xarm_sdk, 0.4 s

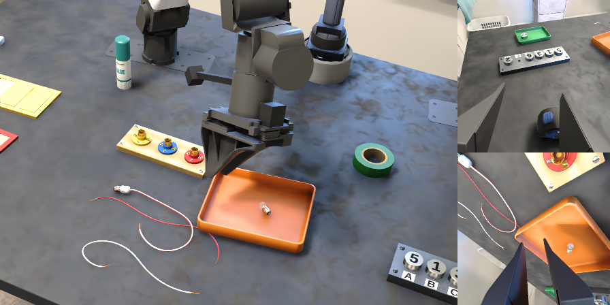R 397 -99 65, 43 4 -90, -77 54 -35, 27. L 297 334 105, 83 -37 -42, -48 -86 -19, 75. Camera 1079 53 705, -74 -15 -66, -25 97 6
right.set_servo_cartesian([397.0, -99.4, 65.2, -159.0, 15.0, -119.2])
right.set_gripper_position(305)
left.set_servo_cartesian([296.6, 334.3, 105.4, -155.7, -62.6, -51.1])
left.set_gripper_position(850)

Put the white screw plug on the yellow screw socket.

right.set_servo_cartesian([410.6, -169.4, 65.2, -160.0, -12.1, -104.7])
right.set_gripper_position(339)
left.set_servo_cartesian([296.5, 334.5, 105.4, -155.7, -62.6, -51.1])
